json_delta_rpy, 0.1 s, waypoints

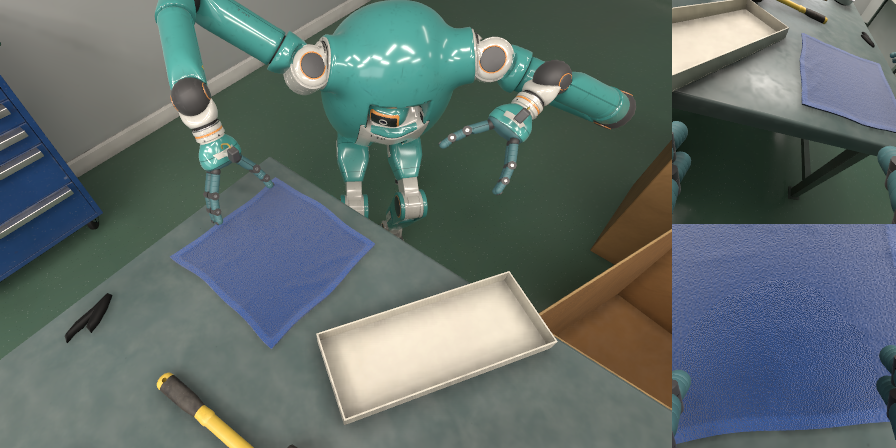R 437 -402 86, 39 28 -88, 67 -74 6, 126, tips 0 -75 146, 12 74 147, -12 74 147. L 447 97 154, 46 -71 -54, -67 -68 31, 126, tips 0 75 145, 12 -74 147, -12 -74 147. Camera 1039 -243 773, -60 5 -80, 9 100 -1

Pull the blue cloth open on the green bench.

{"right": {"position": {"x": 6.0, "y": 2.7, "z": -6.0}, "rotation": {"roll": -0.6, "pitch": 0.2, "yaw": 0.3}}, "left": {"position": {"x": 1.2, "y": -0.3, "z": -0.6}, "rotation": {"roll": 0.0, "pitch": 0.1, "yaw": 0.0}}}
